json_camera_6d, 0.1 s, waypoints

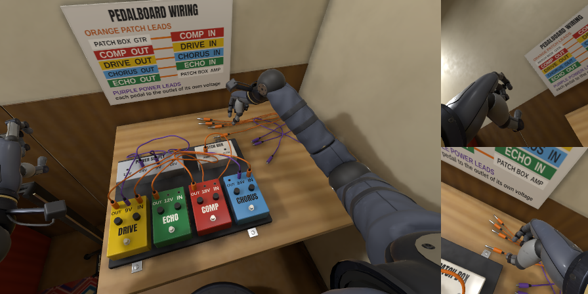R 42 -106 707, -26 70 67, -27 -72 64, 16, tips 15 24 124, 15 68 125, 7 43 74, -10 40 66, -22 39 60. L -406 -6 432, -24 -28 93, 14 94 32, 33, tips 15 -13 110, 15 -80 110, 7 -43 74, -10 -40 66, -21 -39 60. Base. Head -16 48. Camera 546, 0 -67 -74
{"right": {"position": [0.042, -0.106, 0.707], "rotation": [-0.929, 0.015, -0.370, -0.269, -0.716, 0.644], "gripper": 0.016, "thumb": [0.015, 0.024, 0.124], "index": [0.015, 0.068, 0.125], "middle": [0.007, 0.043, 0.074], "ring": [-0.010, 0.040, 0.066], "little": [-0.022, 0.039, 0.060]}, "left": {"position": [-0.406, -0.006, 0.432], "rotation": [0.960, -0.209, 0.188, 0.141, 0.936, 0.322], "gripper": 0.033, "thumb": [0.015, -0.013, 0.110], "index": [0.015, -0.080, 0.110], "middle": [0.007, -0.043, 0.074], "ring": [-0.010, -0.040, 0.066], "little": [-0.021, -0.039, 0.060]}, "base": [0.000, 0.000, 0.000], "head": [-0.286, 0.840]}

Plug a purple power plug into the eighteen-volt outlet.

{"right": {"position": [0.040, -0.103, 0.711], "rotation": [-0.929, 0.015, -0.370, -0.267, -0.717, 0.643], "gripper": 0.017, "thumb": [0.015, 0.024, 0.124], "index": [0.015, 0.069, 0.125], "middle": [0.006, 0.043, 0.073], "ring": [-0.010, 0.040, 0.066], "little": [-0.021, 0.039, 0.059]}, "left": {"position": [-0.406, -0.005, 0.432], "rotation": [0.960, -0.209, 0.185, 0.142, 0.936, 0.324], "gripper": 0.034, "thumb": [0.014, -0.014, 0.110], "index": [0.015, -0.081, 0.110], "middle": [0.007, -0.043, 0.074], "ring": [-0.010, -0.040, 0.066], "little": [-0.021, -0.039, 0.060]}, "base": [0.000, 0.000, 0.000], "head": [-0.271, 0.843]}
